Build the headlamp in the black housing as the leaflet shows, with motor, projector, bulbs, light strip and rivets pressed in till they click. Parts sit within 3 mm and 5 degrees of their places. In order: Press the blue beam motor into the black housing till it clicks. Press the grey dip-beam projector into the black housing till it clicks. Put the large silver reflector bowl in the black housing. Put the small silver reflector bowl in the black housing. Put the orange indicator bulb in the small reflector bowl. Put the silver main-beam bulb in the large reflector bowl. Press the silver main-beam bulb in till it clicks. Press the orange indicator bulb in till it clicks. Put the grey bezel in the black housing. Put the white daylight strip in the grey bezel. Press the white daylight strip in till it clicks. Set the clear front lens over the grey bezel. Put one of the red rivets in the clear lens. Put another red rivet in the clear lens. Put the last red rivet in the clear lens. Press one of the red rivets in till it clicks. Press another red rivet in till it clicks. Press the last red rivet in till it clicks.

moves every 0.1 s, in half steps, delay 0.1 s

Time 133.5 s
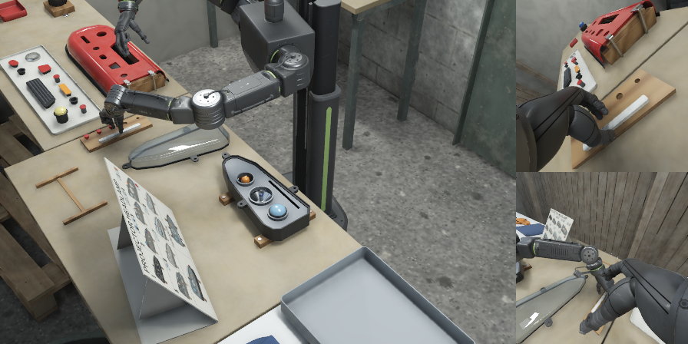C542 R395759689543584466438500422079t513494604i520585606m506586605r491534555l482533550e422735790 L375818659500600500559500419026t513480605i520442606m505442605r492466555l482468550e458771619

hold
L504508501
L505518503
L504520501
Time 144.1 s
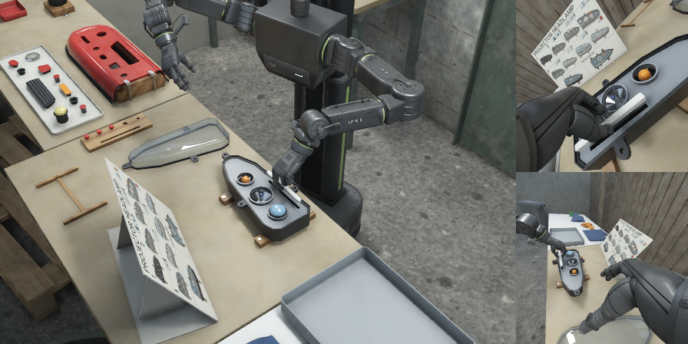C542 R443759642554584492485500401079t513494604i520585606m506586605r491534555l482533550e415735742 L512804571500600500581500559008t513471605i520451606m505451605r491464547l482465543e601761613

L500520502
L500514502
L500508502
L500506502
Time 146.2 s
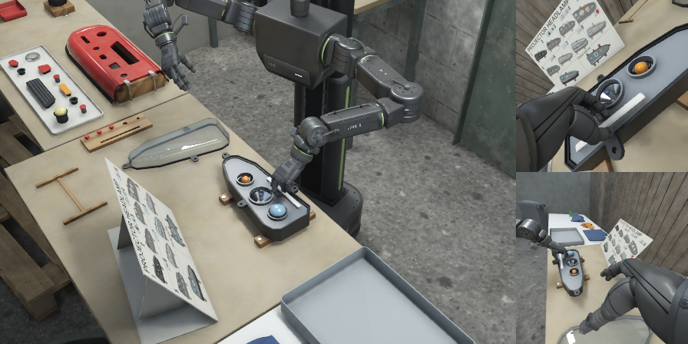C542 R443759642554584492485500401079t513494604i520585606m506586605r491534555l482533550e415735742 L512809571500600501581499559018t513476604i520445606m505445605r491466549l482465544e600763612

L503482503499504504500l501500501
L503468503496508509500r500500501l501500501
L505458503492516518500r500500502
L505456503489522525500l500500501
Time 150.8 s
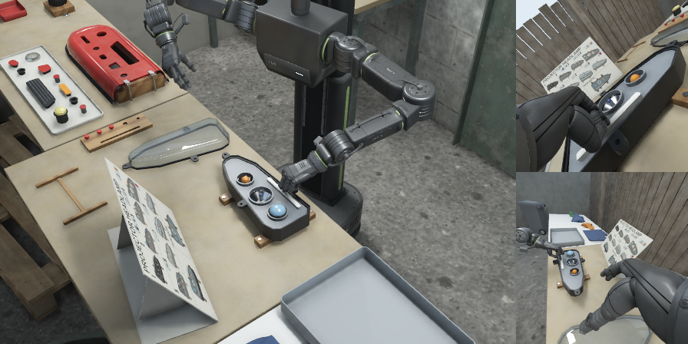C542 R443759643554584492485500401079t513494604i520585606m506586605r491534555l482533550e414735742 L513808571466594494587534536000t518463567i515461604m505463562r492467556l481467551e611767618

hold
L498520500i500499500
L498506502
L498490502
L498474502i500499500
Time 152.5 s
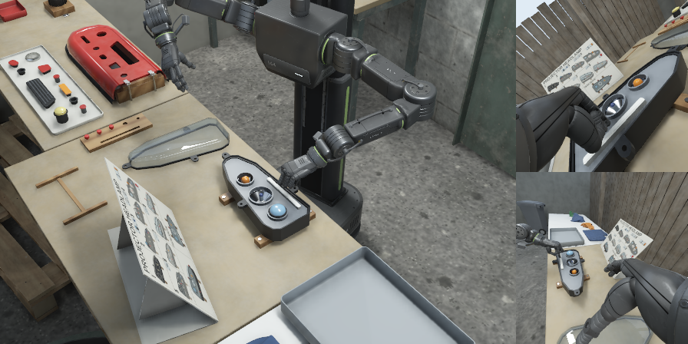C542 R443759642554584492485500401081t512477596i519600597m504600598r490550590l482536573e414735742 L513805571468595495588532536000t518463568i515462604m505463562r492467556l481467551e611766618

Rt498495495m499507494l494556492
Rt501498498i500502498r501517492l498529482 Li499498501
Rm500501499r500508495
R492494500500498500500r500505496l501504495 L494492512i500499500
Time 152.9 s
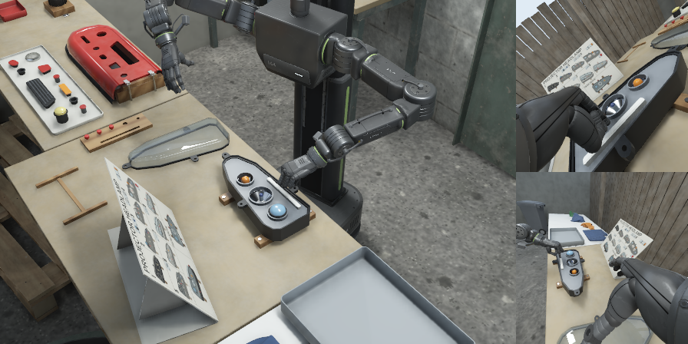C542 R443759642554584492485500401081t512469589i518610590m503611591r490607591l474603573e414735742 L513805571468595495588532536000t518463567i514460605m505463562r492467556l481467551e611766618

R474484496500492502500 L482480531
R450488489501486504500l500501499 L467474555502498502500
R422508483501480506500 L451474581507498505500
R409534478501476506500 L441482600512498508500i500499500
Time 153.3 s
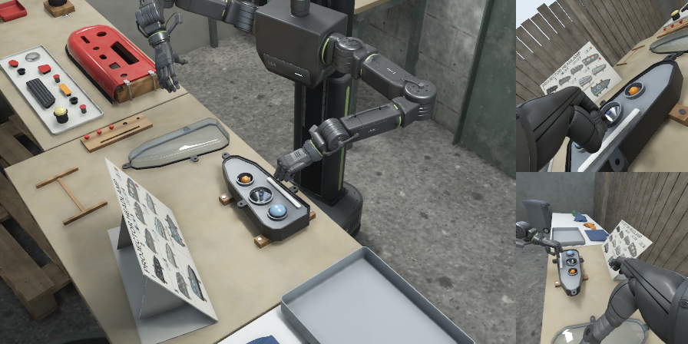C542 R437757640553584496491501400081t513469589i518610590m503611591r489611588l474605570e414736740 L509802577468595495587532537000t518463567i515462604m505463562r492467556l481467551e611765618

R406558476499472506500 L434486607517500511500
R416576480500470508500 L433490610517500511500i500499500
R430590483499468513500 L433492612517500511500i499500500e463494480
R445600486498466517500 L436496613514498509500e455494475
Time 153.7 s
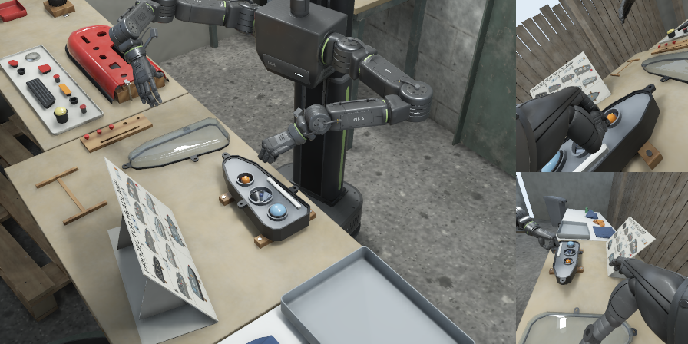C542 R421768636550587505509501400081t513469589i518610590m503611591r489611587l474605569e413744729 L497799595462593503585533540000t518463568i515463604m505463562r492467556l481467551e608765616

R459608489497466521500e508546447 L436498613510496508500i500499501e444498472
R470612493495468524500e507540457 L436500613505494505500i500498501
R478612495494470526500 L433500612498490502500i500498501
R485614497492472527500 L432504614492488500500
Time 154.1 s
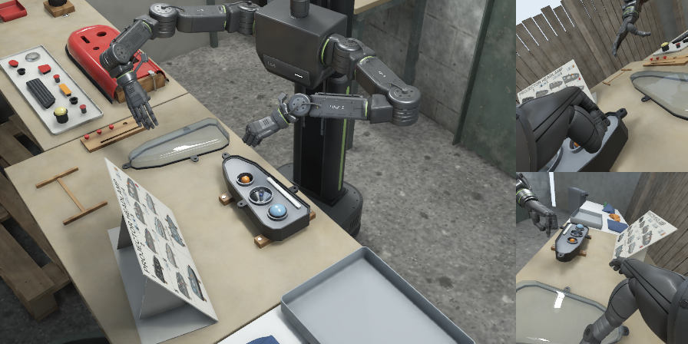C542 R413788634537592512529501404081t513469589i518610590m503611591r489611587l474605569e414752720 L485799615459591507583534544000t518463567i515461604m505463562r492467556l481467551e599765611

R489614498492474527500 L432504614485486497500
R496600499493478522500 L432506614483484496500e326506476
R500580500493484516500 L432510616480482492500e304486493
R502556502496488509500 L432516616480484492500e288426524
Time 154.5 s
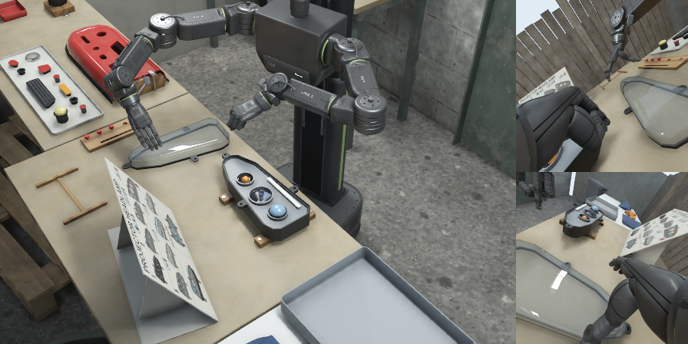C542 R410808633521597513543502410081t513469589i518610590m503611591r489611587l474605569e414760717 L472801635461592495580536549000t518463567i515460605m505463562r492467556l481467551e574767605

R501536504497494505500 L434524616479486490500e278346571
R501520504 L446532594482486492500e305324606
R501510504498498502500 L460538569486488493500e351366612
L477536544491492498500e405430585
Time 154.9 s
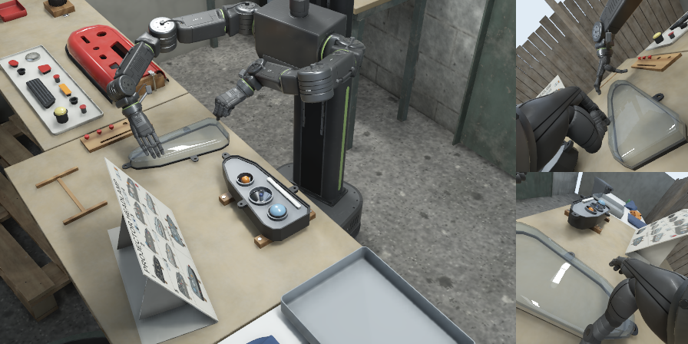C542 R410815633518598512547502412081t513469589i518610590m503611591r489611587l474605569e414764717 L460806654467593481577538551000t518463567i515460605m505463562r492467556l481467551e536746614

L489530523e446472551
R505498497500500500500 L498520509e473490527
R504498499 L501512504e487490515
L503506503500500498500e492492510
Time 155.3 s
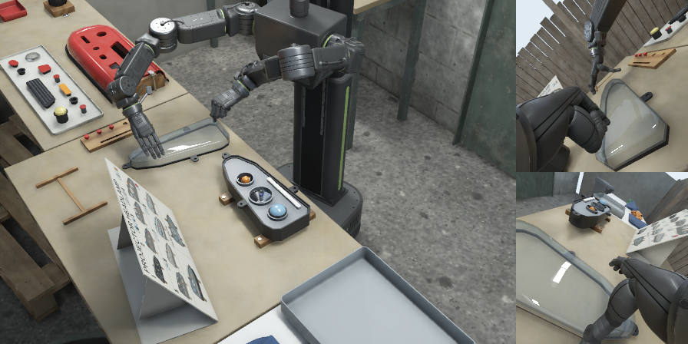C542 R410815633517598512547502412081t513469589i518610590m503611591r489611587l474605569e414764717 L458811658468592478576539552000t518463567i515460605m505463562r492467556l481467551e523737626

Le497496505
hold
hold
L502498500
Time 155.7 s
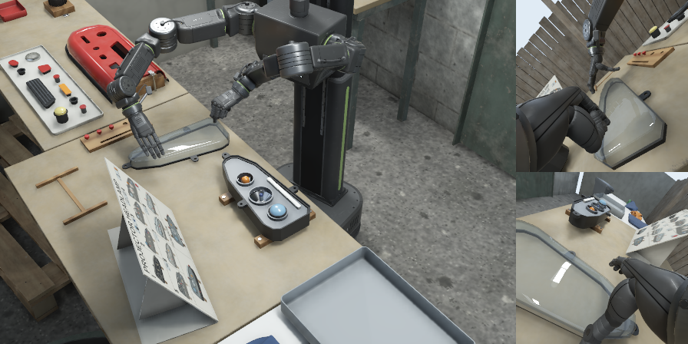C542 R410815633517598511547502412081t513469589i518610590m503611591r489611587l474605569e414764717 L458811658469592478576538552000t518463567i515460605m505463562r492467556l481467551e522736627

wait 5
R504498501 L504500499
hold
hold
hold
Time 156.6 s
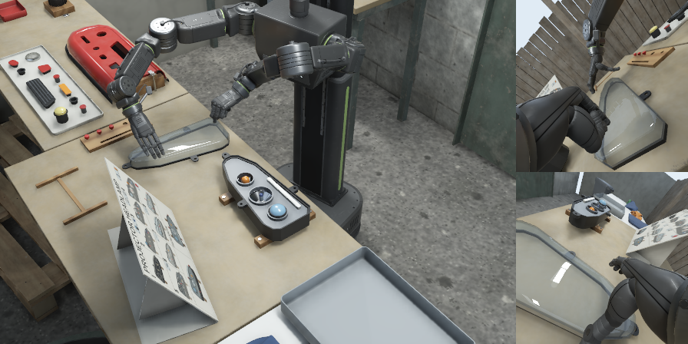C542 R410815633517598512547502412081t513469589i518610590m503611591r489611587l474605569e414764717 L458812658469592478576538552000t518463567i515460605m505463562r492467556l481467551e522736627

Li499499500
Lt500500507i499492502
Lt498507525i497476504
Lt496527536i497461502
Lt496543529i499457498l501500499
Lt497540514
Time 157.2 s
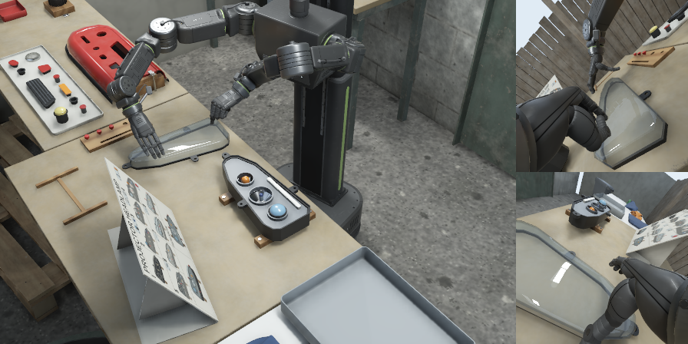C542 R410815633517598512547502412081t513469589i518610590m503611591r489611587l474605569e414764717 L458812658469592478576538552004t516468590i512441608m505463562r492467556l481467551e522736627

Lt499526501i501484496
Lt499512498
hold
hold
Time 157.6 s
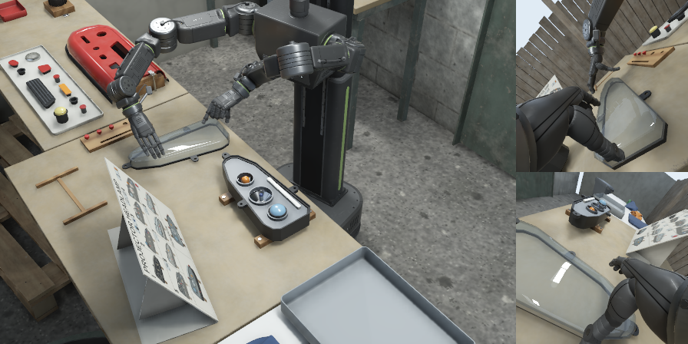C542 R410815633517598512547502412081t513469589i518610590m503611591r489611587l474605569e414764717 L458812658469592478576538552057t513508604i513414605m505463562r492467556l482468550e522736627

hold
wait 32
R504512501 L498514498500500502500
R506526501 L493528497
R506534501 L493538495
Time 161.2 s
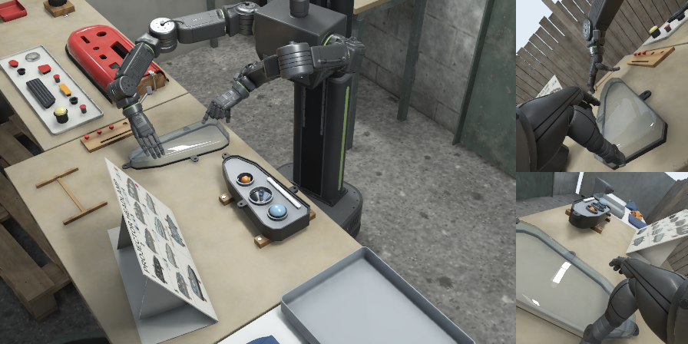C542 R410815633517598511547502412081t513469589i518610590m503611591r489611587l474605569e414765717 L458812658469592478576538552060t512511603i513413604m505463562r492467556l482468550e522737627

R504534499 L495536495e485524499
R502526500 L498524498
R502516502t500502503i500496503m500497503r500497503l501498503
R502510502t500505504i500494504m500494504r500495504l502496505
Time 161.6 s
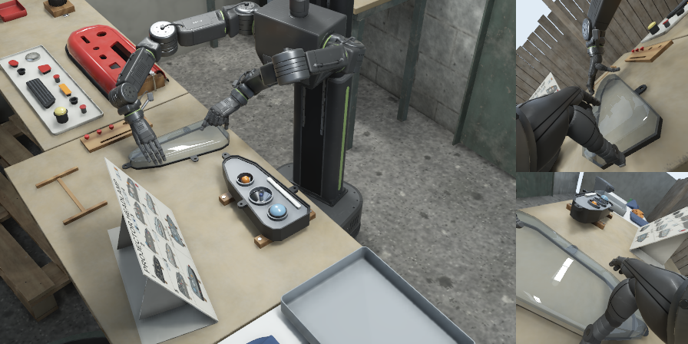C542 R410822633517598512547502412081t513469589i518610590m503611591r489611587l474605569e414768716 L456818657468592478576538552060t512511603i513413604m505463562r492467556l482468550e519741627

Rt500504504i500494504m500494504
R504502501t500503503i500495504m500494504r500495504l501496505
Rt500499500m500495504r500496504l501495505
Rt500497497i500497503m500496504r500496503
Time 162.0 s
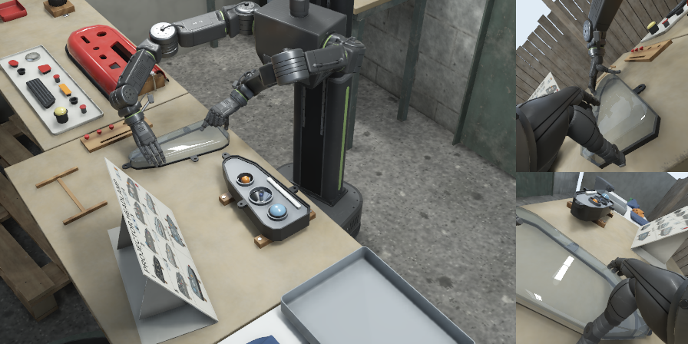C542 R410823633517598512547502412081t513473593i518604594m503605595r490606592l475601575e414769716 L456819657468592478576539552060t512511603i513413604m505463562r492467556l482468550e518741627

Ri500495503m500495503r500495504l501496504 L502498500
Ri500495503m500495503r500494504l500496504 L502498498
Ri500499500m500494503l500496504 L500498498
Ri500501499m500495503r500494503l500496503 L498498498
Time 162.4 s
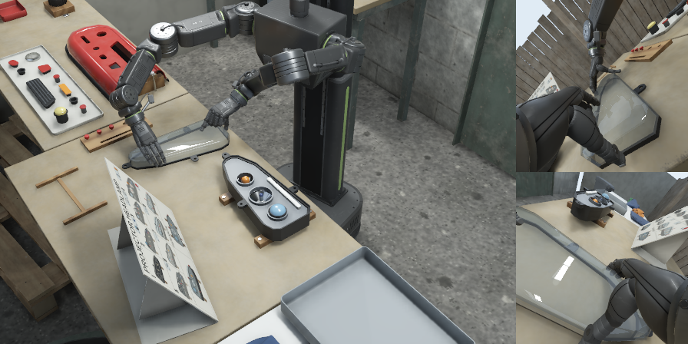C542 R410823633517598511547502412081t513470590i518601597m503599600r490600596l476596580e414769716 L456819657468592478576538552060t512511603i513413604m505463562r492467556l482468550e519741627

Rm500496503r500494503l500496503 L498500498
Rt500504503i500498501m500499500r500497502l500499501 L498500498
R505498503t500511507i500493504m500497500 L497500497
R507498503t500518511i499488505m500494500 L497498497
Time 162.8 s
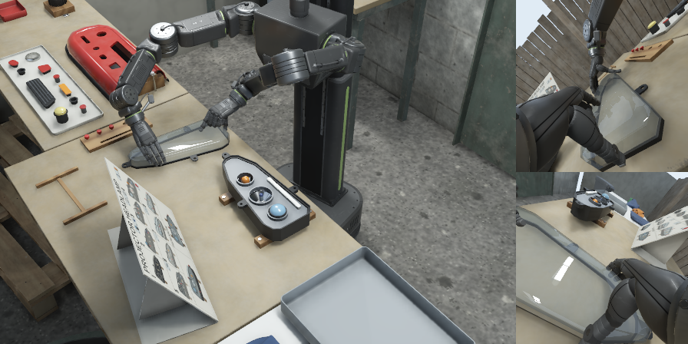C542 R410823633517598511547502412081t513470590i518601596m503596602r490594600l477590584e414769716 L455819656468592478576538552060t512511603i513413604m505463562r492467556l482468550e519742627

R509498504t500519510i499489505
Rt500517507i500485505m500488503r500498501l500499501 L500498500
Rt501519507i500484506m501486504r500495502l500496503 Lt501497501
R504500501t501518506i500483506 Lt501495502
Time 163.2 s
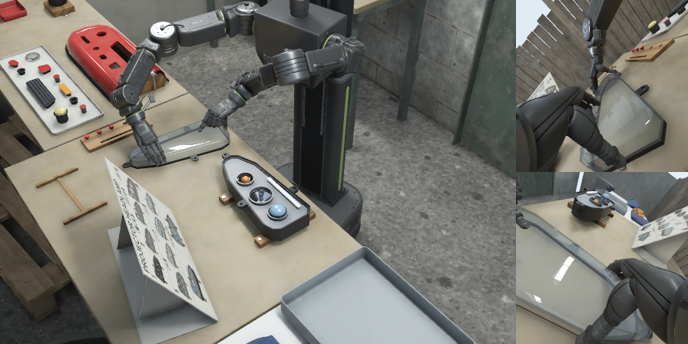C542 R411823634517598512547502412081t513479598i517598599m503596601r490594600l476591583e414768717 L455819656468592478576538552063t512514602i513413604m505463562r492467556l482468550e519742627

Ri500483506m501485503r500495501
Rr500496501 Lt502493502
hold
R506502501 L498500498t502492503
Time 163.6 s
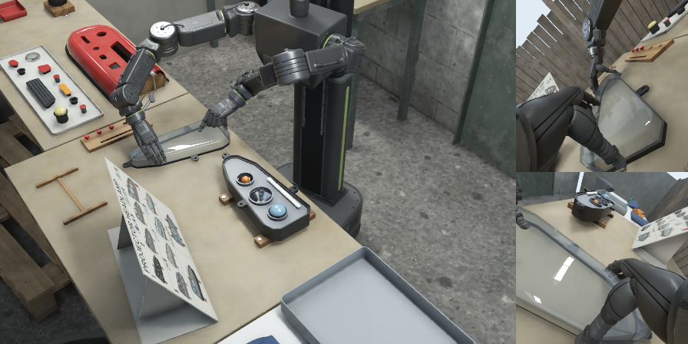C542 R411823634517598511547502412081t513479598i517597599m503595603r490591601l476588586e414768717 L455819656468592478576538552064t512514602i513413604m505463562r492467556l482468550e519742627

R509502502t500517506r500497501 L497500497t502492503
L497498497t502491503
Lt502489503
Rt501516505l500498501 Lt501488504
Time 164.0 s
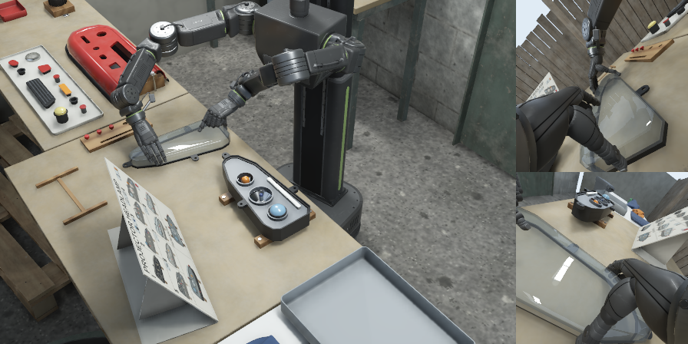C542 R411823634517598511547502412081t512478598i517597599m503595603r489591601l476588586e414768717 L454819656469592478576538552065t513515601i513413604m505463562r492467556l482468550e519742627

Lt501487504
Lt501486504
R507498503t502515505l500501500 L500496498t501485504
R507476503 L498474498t501484504
R507450503e500470500 L498446498e521462501
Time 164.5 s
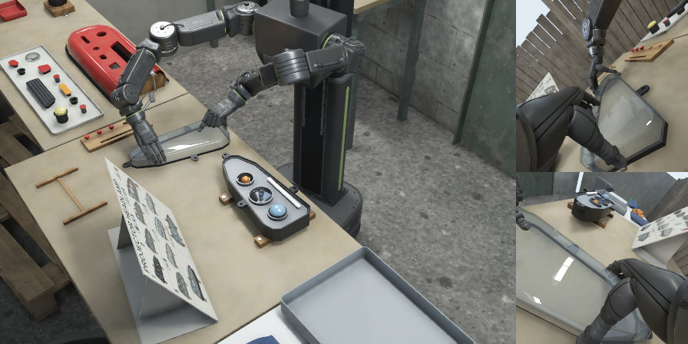C542 R411823634517598511547502412081t512479598i517597599m502595603r489591601l476588586e414768717 L454818656469593478576538552064t513514602i513413604m505463562r492467556l482468550e519742627

R505420503t502514505r500496501l501498501e500456502 L498418500t501485504e531444503
R504402507e501450504 L497402503t502486504e538436506
R502392508 L495394503t501487503e541436509
R500390510500502500500t502513504r501497501l499501500 L493392504500500502500t501488503e545428516
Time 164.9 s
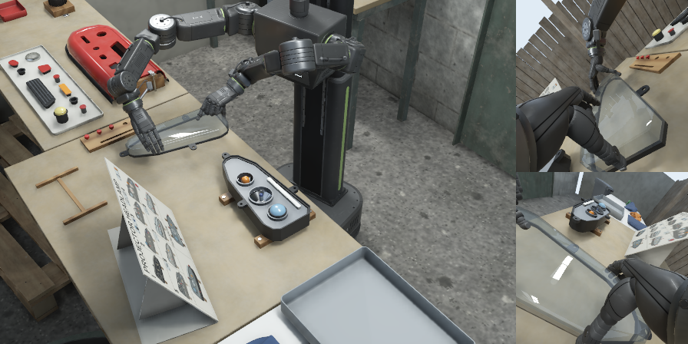C542 R410809634517598511547502412081t512479598i517596600m502594603r489591601l476587587e413762718 L454805656469593478576538552064t512514602i513413604m505463562r492467556l482468550e524733628

R498392511500506500500 L496390499500504502500t501488503e555428514
R499392515500510500500 L501390494500510502500t501490502e569438505
R504392516500518500500 L508390482498520502500t501491502e590454488
R510392518502526500500r500495501l501500500 L518390471498526502500t501493501e607468474
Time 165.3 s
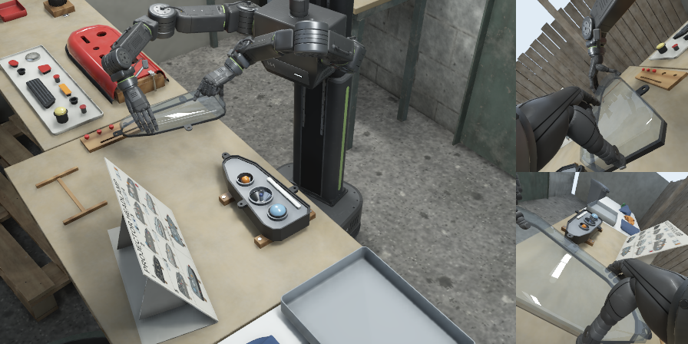C542 R409790636518598510543502410081t512479598i517597599m502595603r489591601l475588586e414753721 L453786656468593480579537549062t512512602i513413604m505463562r492467556l482468550e533720630

R520394518502532500500 L528392461500532502500t501494501e620480469
R531398518500536500500 L539398456500534502500
R545410516500536500500 L553410453500536502500
R559424515500536500500 L564424448498538502500
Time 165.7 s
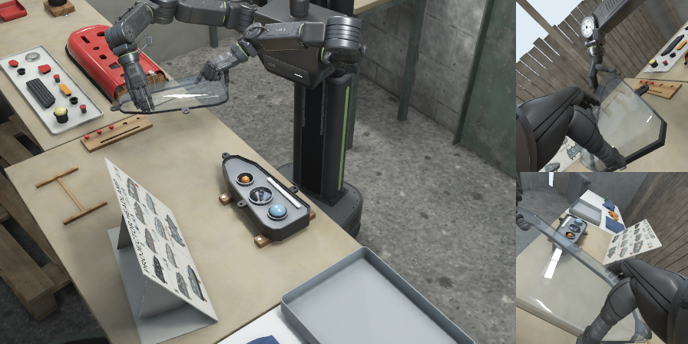C542 R411772639519598507524502403081t511479598i517597599m502595603r488591601l476588586e414743727 L459768650465593487587537533063t512513602i513413604m505463562r492467556l482468550e554716625

R574444510500536500500i501483505r501496501l500498501 L575444444498538502500
R585462505500538500500 L581460441500538502500e630550477
R591478502500538498500 L582478436500538502500t502493501e618564479
R592490500500538498500l500501499 L581488434500538502500
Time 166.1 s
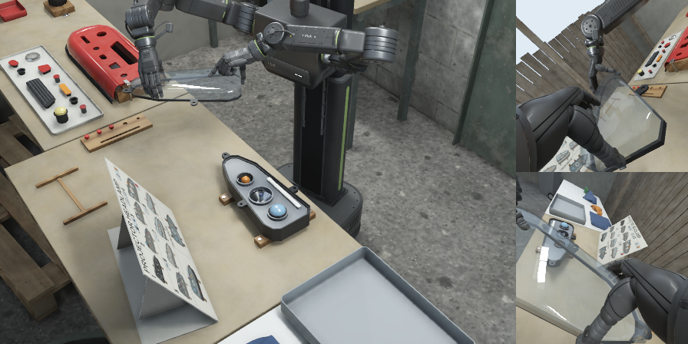C542 R423763640520598503502503400081t512479598i517596599m502595603r489591601l476587586e416735734 L472759640463593495592537512063t512513602i513413604m505463562r492467556l482468550e578721620

R592500498500536498500e525452509 L577500433500536502500
R593510495500536500500 L573510432500536502500t502493502
R593516495500538500500l501502499 L569518433500538500500
R593524493500538500500 L567524433500538500500
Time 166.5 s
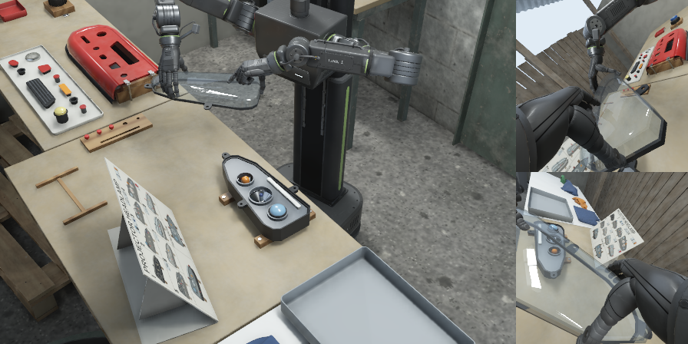C542 R439763639521598498479503402081t511479598i517597599m502595603r489591601l476588585e419727737 L486759628462593504592538491063t513514601i513413604m505463562r492467556l482468550e596737617

R591530494500538500500 L563530434500538502500
R590538492500538500500e553444461 L559536435500538502500
R590546490498536500500t503512504r500495502l500499501e561444451 L555546436500538502500
R588556490498536500500 L552556439500536500500
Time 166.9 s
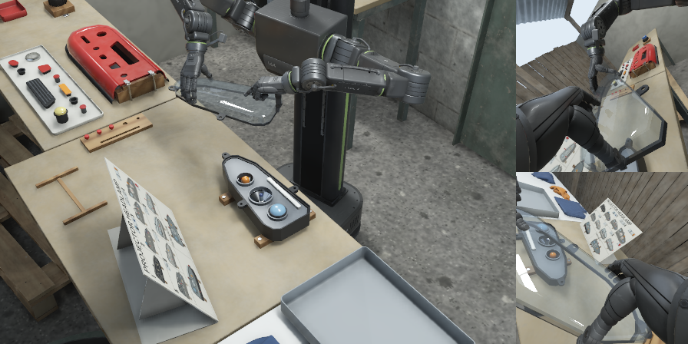C542 R454769638520598494457503410081t511479598i517597599m502595603r489591601l477589585e427718733 L498765616464592512587538470063t513514602i513413604m505463562r492467556l482468550e603750615

R580568490500534500500 L541568446500534500500t501491502
R568576493500532498500t504512504r501493502l500498501 L530576452500532500500e485520489
R548572495500524498500 L517572467500524500500
R530560497 L506560482500514500500
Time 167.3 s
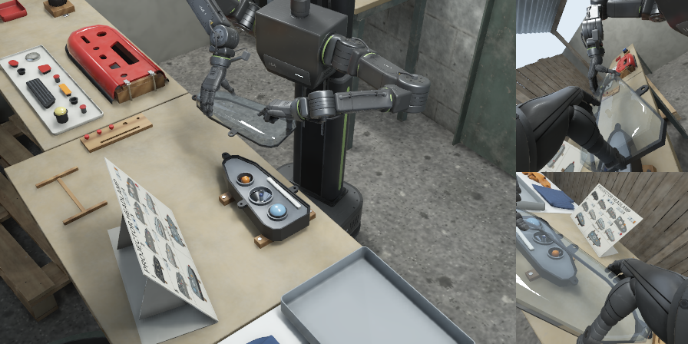C542 R467782636518598489439503420081t511479598i517596599m502595603r489591602l477588586e437711723 L506778606467592520579538452063t512514602i513413604m505463562r492467556l482468550e604756615

R516536500500506500500i500482506m502485503r500492502l500501499e519500467 L502538498
R509516502
L497504507500502500500
hold
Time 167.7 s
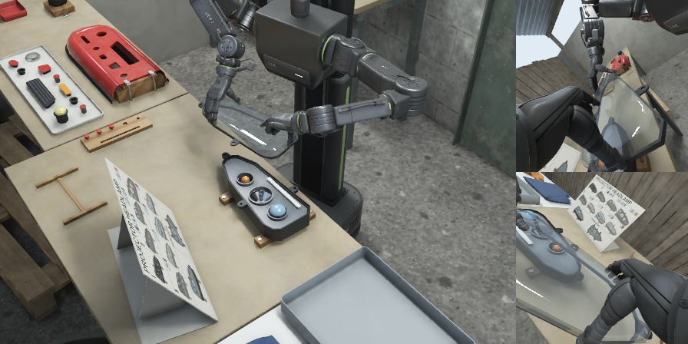C542 R469788636518598489436503423081t512479598i517597600m502595604r488591602l477588585e441711717 L506784604468593521577538449063t512513602i513413604m505463562r492467556l482468550e603758614

hold
hold
hold
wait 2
B501502499
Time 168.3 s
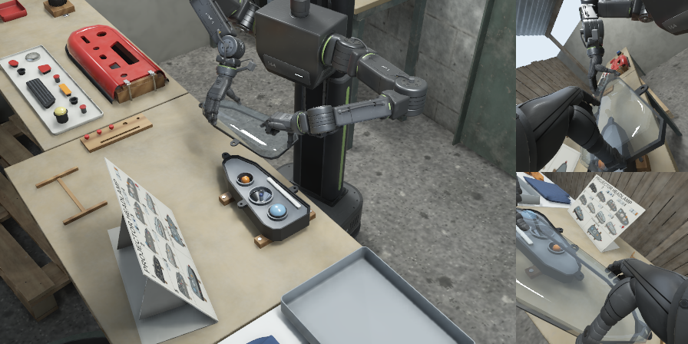C542 R469788636518598489436503423081t512479598i517597600m502594604r488591602l477588585e441711717 L506784604469593521577538449063t512513602i513413604m505463562r492467556l482468550e602758614

B502509495
B505520489
B508531484
R510500491 B511539480
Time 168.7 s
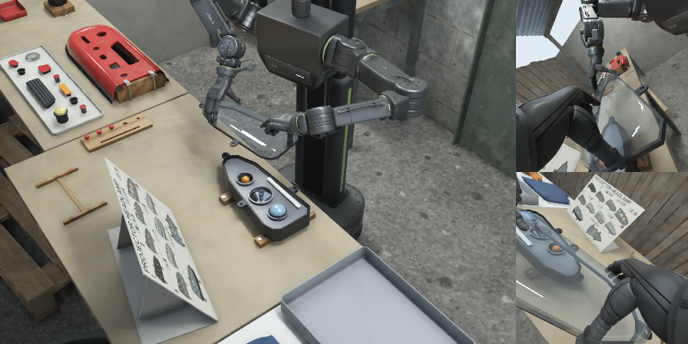C542 R470788634518598488435503424081t512479598i517597600m502594604r488591602l477588585e443711715 L506784602469593521576537447063t512513602i513413604m505463562r492467556l482468550e603758609

B512546476
Lt502493502 B514552472
B516556470
Rt502512504i500481505r501492502l500501500 B516558469
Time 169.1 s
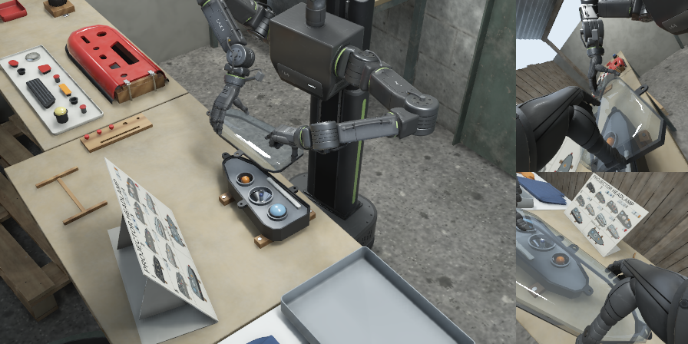C542 R475788622517598487430503429081t512479598i517597600m502594604r488591602l477588585e455711705 L510784587471593524572538442063t512513602i513413604m505463562r492467556l482468550e606758588

Lt502492502 B516558469
B516557470
Rt501512504l500498501 B515554472
B513548475
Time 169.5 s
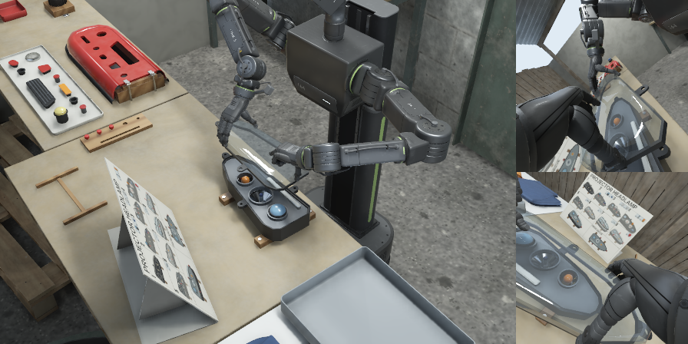C542 R481788606516598486423503436081t512479598i516596600m502594604r489590602l476590585e468711691 L512784568473593526566538436063t513514602i513413604m505463562r492467556l482468550e608758560

B511541478
Rl500501499 B509533482
B506524487
B503513493
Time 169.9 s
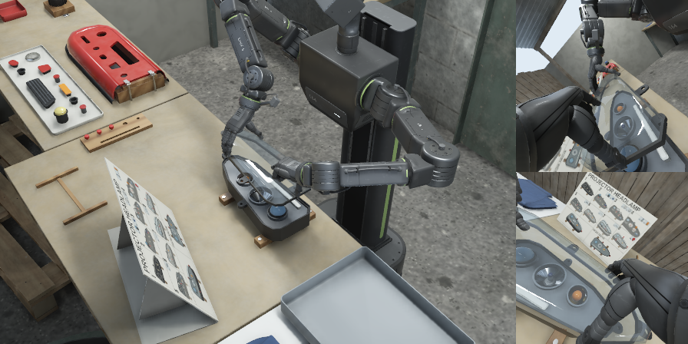C542 R484788594515598485419503441081t512479598i516596600m502594604r489590602l476588586e477711681 L512784554475593528562538431063t513514602i513413604m505463562r492467556l482468550e607758540

hold
hold
hold
Lt501493501
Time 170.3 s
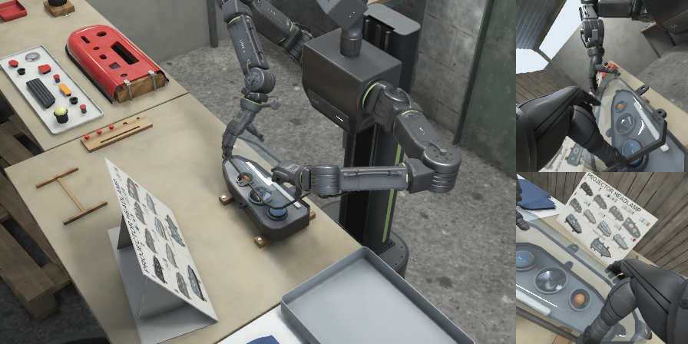C542 R484788593514598484418503442081t512479598i516596600m502594604r489590602l476589585e478711679 L512784552475593528561538430063t513514602i513413604m505463562r492467556l482468550e607758536

Lt500493501
hold
Lt500493502
hold
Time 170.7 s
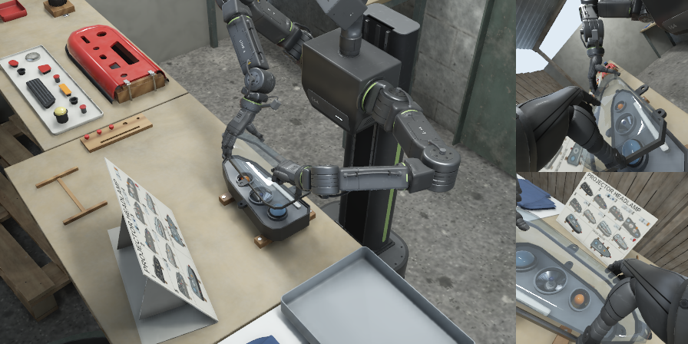C542 R485788592514598485418503442081t512479598i516596600m502594604r488590602l476589585e478711678 L512784552475593528561538430063t513513601i513413604m505463562r492467556l482468550e607758537

hold
Lt501492502
Lt501491502
hold
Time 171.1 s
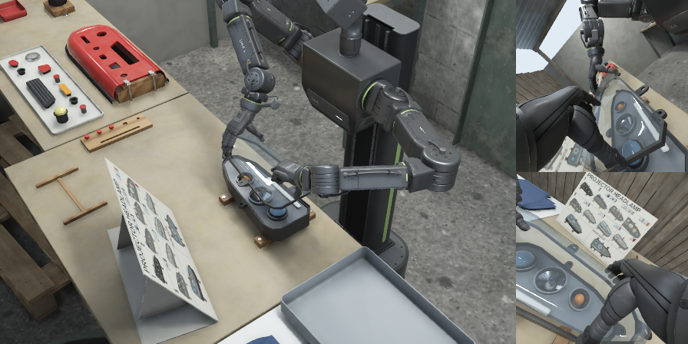C542 R484788593514598485418503442081t512479598i516596600m502594604r489590602l476589585e479711678 L512784552475593528561538430064t512514601i513413604m505463562r492467556l482468550e607758536

hold
hold
Lt502492502
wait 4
Lt501492502
Rt502513504m501485502l500501500
hold
hold
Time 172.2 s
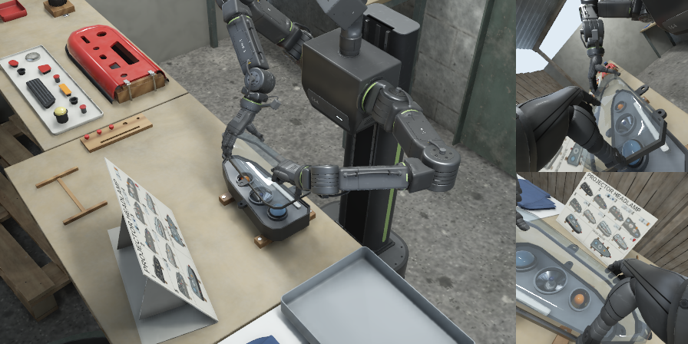C542 R484788593514598485418503442081t512479598i516596600m502594604r488590602l476590584e479711678 L512784552475593528561538430063t512514602i513413604m505463562r492467556l482468550e607758536

Ri501481506l500498501
hold
hold
hold
Rr501493502l500501499
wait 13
R492498508 L487498515
R482504512498502500500 L478502521
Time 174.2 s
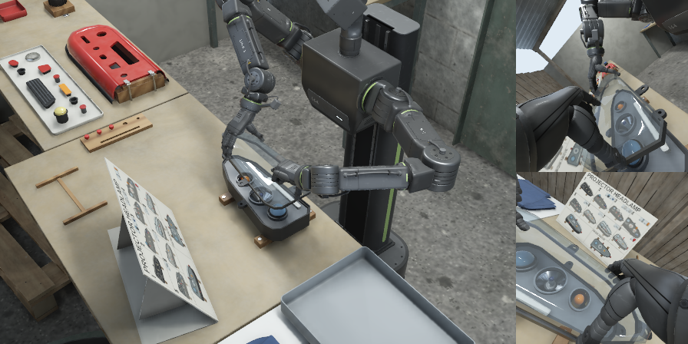C542 R484788593514598485418503442081t512479598i517597600m502594604r488590602l476589585e478711679 L512784552475593528561538430063t512514602i513413604m505463562r492467556l482468550e607758536

R488528509 L481526517
R500552500 L493552506
R512560491 L505562497500500502500
R518554488e498520453 L511554495
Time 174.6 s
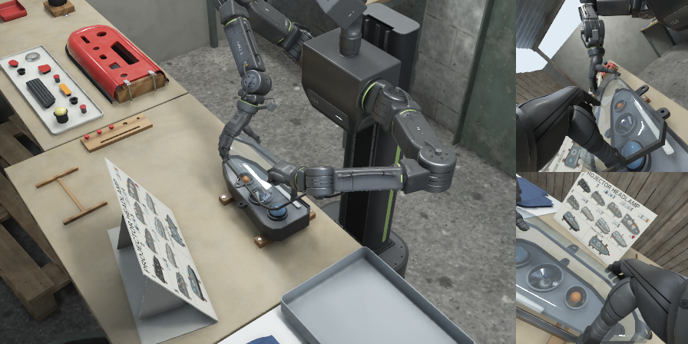C542 R482793594514598484418502443081t511479598i517597600m502594604r488591602l476589585e476713678 L509788554475593528561538430063t512514602i513413604m505463562r492467556l482468550e605759536

R514540491t501513504i500479505l500501500e502514463 L508538500
R509526496 L503524505t501492502
R506514499 L500514508500502500500
R504506499i501480506l500498501
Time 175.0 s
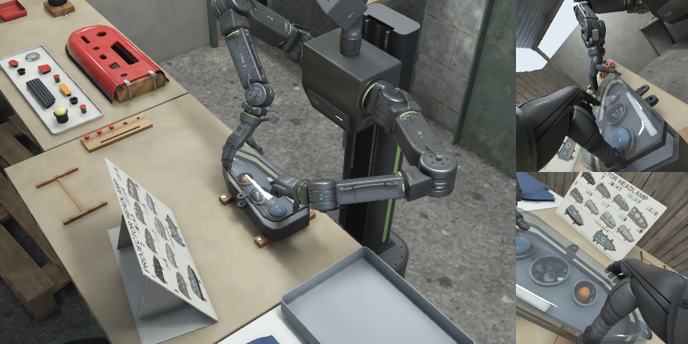C542 R484801592514598484418502443081t511479598i516596600m502594604r488591602l476590584e476715673 L511797552475592528561538430063t512514602i513413604m505463562r492467556l482468550e606762536

R504502499 L499502506
hold
hold
Rl500501499 L498498509t501493501
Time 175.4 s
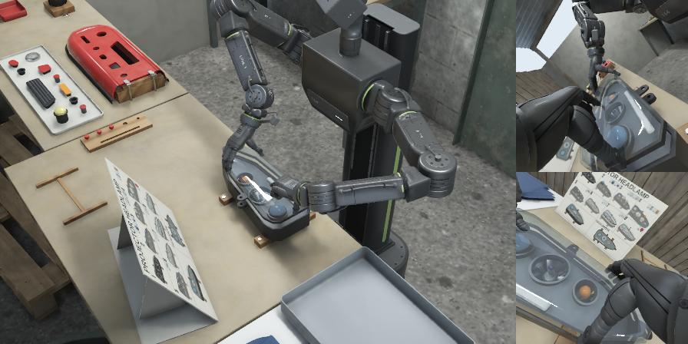C542 R484802592514598484418502443081t511479598i516596600m502594604r488591602l476588585e476716672 L511798552475593528560538430063t512514602i513413604m505463562r492467556l482468550e606762536

hold
hold
Lt501493502
Lt501492502
hold
hold
hold
Lt501491502
hold
hold
hold
hold
Lt501490503
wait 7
